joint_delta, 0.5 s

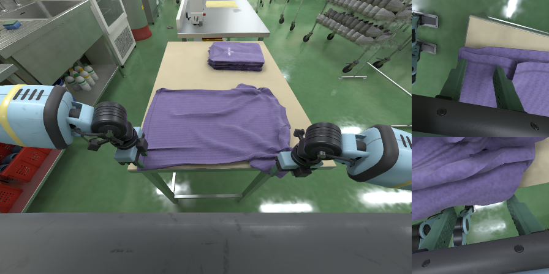R joints 88 65 -81 128 -110 84 61, 375 -282 797, 0 0 -100, 4 -100 0, 70. L joints 130 49 -123 122 -95 65 163, 414 229 826, -1 0 -100, 100 3 -1, 38. Torso joints 396. Base. Head 0 55. Camera 190 0 1289, 57 0 -82, 0 -100 0

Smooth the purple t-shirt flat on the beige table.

R478489490479473479495500
